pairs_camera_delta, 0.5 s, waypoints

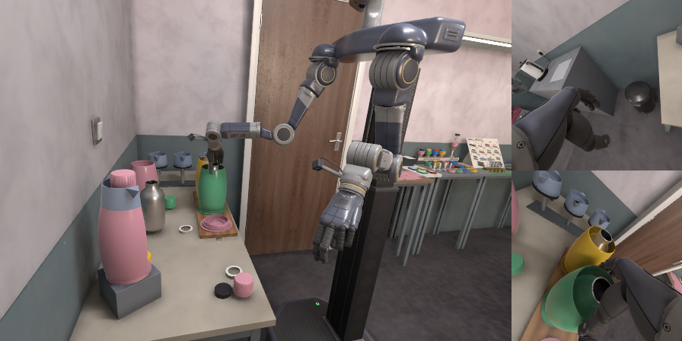R -215 -11 1358, -6 95 30, -5 -31 95, 96, tips 14 -18 120, 21 109 123, 3 110 124, -13 104 123, -28 102 103. L 166 183 635, -7 95 29, 58 -20 79, 58, tips 15 -10 124, 24 -84 125, 6 -84 125, -10 -40 66, -21 -39 59. Base. Camera 635, 8 -95 -29

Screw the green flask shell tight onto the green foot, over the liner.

R: position x=+2 y=+3 z=+1 rotation rx=-1.7 ry=+22.6 rz=+6.9 thumb thumb_x=-1 thumb_y=+20 thumb_z=+4 index index_x=+0 index_y=-13 index_z=+4 middle middle_x=+0 middle_y=-12 middle_z=+2 ring ring_x=+0 ring_y=-6 ring_z=+1 little little_x=+0 little_y=+0 little_z=+0 | L: position x=+0 y=-1 z=+1 rotation rx=-0.3 ry=+0.1 rz=-0.1 grip=-1 thumb thumb_x=+0 thumb_y=+0 thumb_z=+0 index index_x=+0 index_y=+0 index_z=+0 middle middle_x=+0 middle_y=-1 middle_z=+0 ring ring_x=+0 ring_y=+1 ring_z=+0 little little_x=+0 little_y=+0 little_z=+0 | base forward=+0 left=+0 turn_left=+0.0
